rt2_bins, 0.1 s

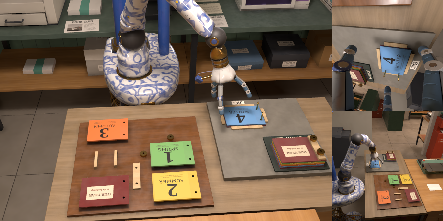R 391 326 118, 22 22 -95, -83 55 -7, 142, tips 0 -83 147, 71 41 147, -70 40 147. Base. Camera 1400 -69 995, -74 12 -66, 16 99 0

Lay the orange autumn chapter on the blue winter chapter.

0 128 106 130 129 121 127 0 128 128 128 128 128 128 128 128 128 128 128 128
